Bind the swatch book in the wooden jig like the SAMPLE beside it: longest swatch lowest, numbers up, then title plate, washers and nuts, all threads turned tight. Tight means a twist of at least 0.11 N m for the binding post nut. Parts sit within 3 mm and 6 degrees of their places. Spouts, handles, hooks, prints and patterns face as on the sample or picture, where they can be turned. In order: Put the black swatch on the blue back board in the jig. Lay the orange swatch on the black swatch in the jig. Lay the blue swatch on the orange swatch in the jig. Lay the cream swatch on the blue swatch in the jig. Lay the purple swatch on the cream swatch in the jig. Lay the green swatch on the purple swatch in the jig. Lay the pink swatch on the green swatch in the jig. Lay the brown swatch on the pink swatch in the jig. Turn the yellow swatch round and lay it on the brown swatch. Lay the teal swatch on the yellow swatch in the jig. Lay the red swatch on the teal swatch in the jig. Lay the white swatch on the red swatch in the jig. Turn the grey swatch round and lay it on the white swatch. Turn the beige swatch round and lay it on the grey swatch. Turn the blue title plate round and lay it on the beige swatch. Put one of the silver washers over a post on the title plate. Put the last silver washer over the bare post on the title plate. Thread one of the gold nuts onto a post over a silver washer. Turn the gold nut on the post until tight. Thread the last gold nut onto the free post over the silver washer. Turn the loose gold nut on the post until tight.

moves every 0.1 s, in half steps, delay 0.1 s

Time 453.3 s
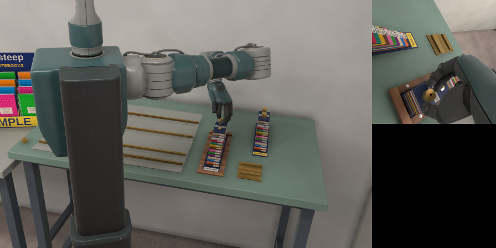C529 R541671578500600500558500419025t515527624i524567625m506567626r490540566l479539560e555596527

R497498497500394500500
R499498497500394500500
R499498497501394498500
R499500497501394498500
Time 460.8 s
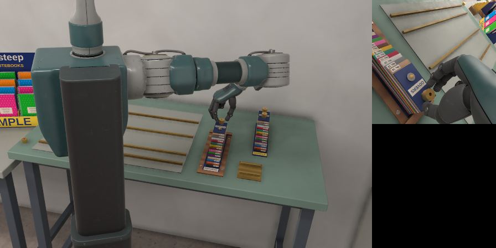C529 R541672578500600501407500463024t515527624i523567625m507567626r490540566l479539559e562596514

R499498497501392498500
R498498499499392497500
R497500497499394497500
R499500497501394498500e479500534
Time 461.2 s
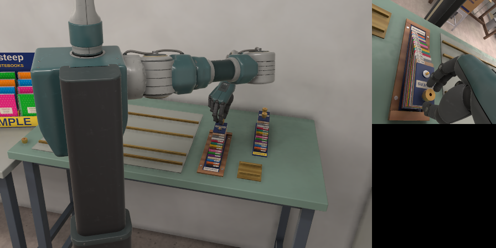C529 R541671578499600500462500407024t515527624i523567625m507567626r490540566l479539559e556599526

R499500497502392496500
R497500497502392496500
R497500497501394498500
R499498497501394498500
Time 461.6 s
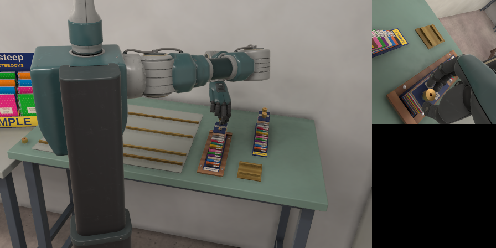C529 R541671578499600500541501409024t515527624i523567625m507567626r490540566l479539559e555598528

R499498497501394498500
R497500497501394498500
R497500497500394500500
R499498497500394500500
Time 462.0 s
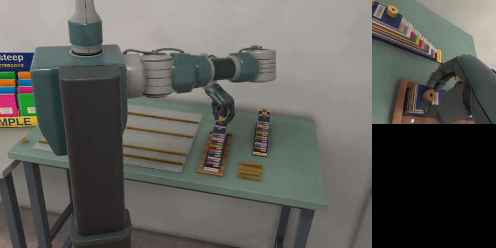C529 R541671578499600500594501467024t515527624i523567625m507567626r490540566l479539559e559596521

R499498497501394498500
R500498496501394498500
R500498496500394500500e528486410
R499500497500394500500
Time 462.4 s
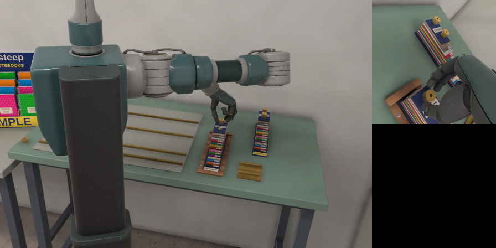C529 R541671578500600499589500545024t515527624i523567625m507567626r490540566l479539559e566593504

R499502497502394501500
R501500498502396501500e513486410
R501500498502400501500
R501500498501412503500
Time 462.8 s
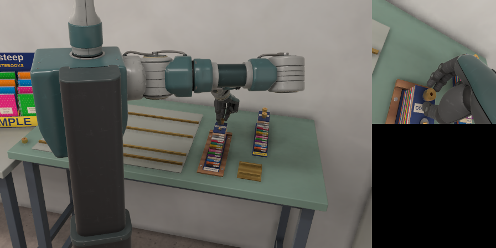C529 R541672578501600499532501595024t515527624i523567625m507567626r490540566l479539559e568590486

R503502499501428503500
R501500503502452501500
R501498503502478501500
hold
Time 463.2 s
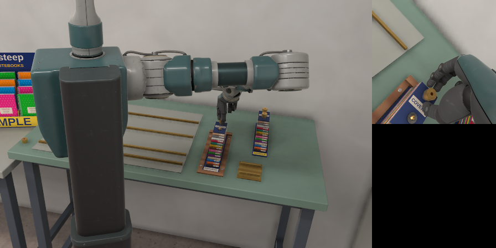C529 R541672578500600500494500600024t515527624i523567625m507567626r490540566l479539559e568586484

hold
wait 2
R497500497t500502500i500497500m500496500
Rt500505500i500495500m500494500
Ri500495500m500494500
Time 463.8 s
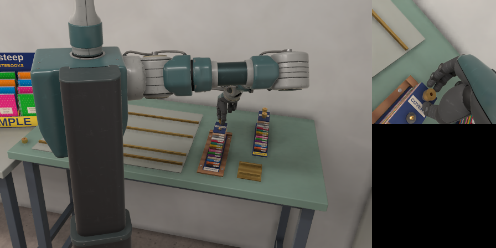C529 R541672578500600500494500600021t515528624i523565625m507565626r490540566l479539559e568586484

Rt500504500i500495500m500494500
Rt500504500i500500499m500499499
Rt500503499i500497499m499497498
Rt501508497i499495498m499495497r500501498l500500498
Rt501513496i499492498m499492497r500500497
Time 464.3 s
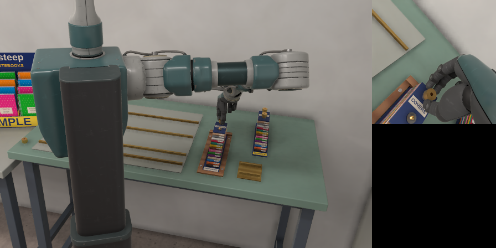C529 R541672578500600500494500600014t515532624i524562625m506561625r490540565l479539559e568586484

R499500497501504498500r500500497l501500497
R497502497500524500500r500500497
R497502497500550500500r500500497l501501497
R497504497500574500500t502512496r500500497
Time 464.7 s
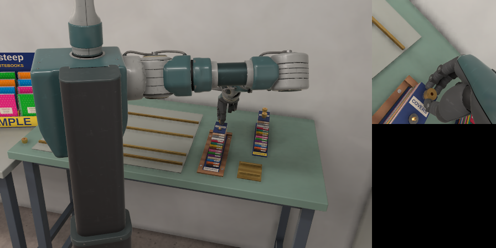C529 R541672578500600500513500599012t514533624i524561625m506560625r490540562l479539556e568587484

R498502499500590500500r500500497l500500498
R498502499500600500500i498493498r500501497l500500498
R498502499498606499500
R498502499498608499500
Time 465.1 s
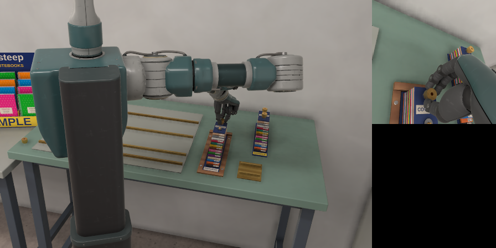C529 R541672578499600500575500566012t515533624i523561625m506560625r491541558l479540553e567592497

R498502499498608499500i499493498r499501498l500501499
R496502498498608499500
R496502498498608499500e469512587
R499500497497608501500t503514496r500502499l500501499
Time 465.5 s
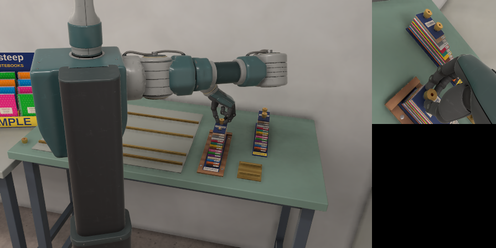C529 R541673578500600501600500492012t514532624i524560625m506559625r490541557l479541552e561596516

R498500499497608501500
R498502499497608501500
R499502497499608502500
R499500497499608502500
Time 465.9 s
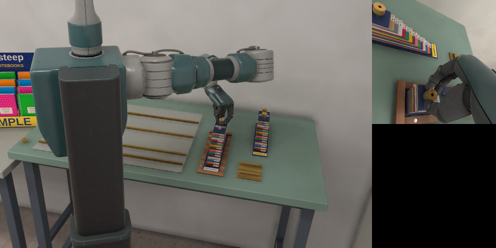C529 R541673578500600501555500416012t513532624i524560625m506560625r490543556l478542551e556598527

R499500497499608502500
R499500497499608502500
R499500497499608502500
R499500497499608502500
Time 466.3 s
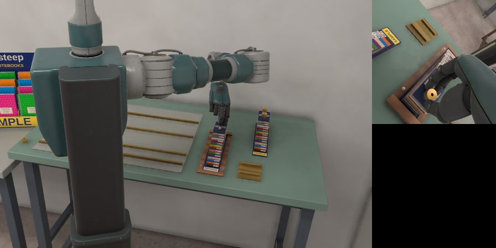C529 R541673578501600500488500401011t512533624i524561625m506558625r490543556l478542551e555600528

R499500497501608503500t507513496m500496498
R500500496502608501500
R500500496502608501500
R500500496501608503500
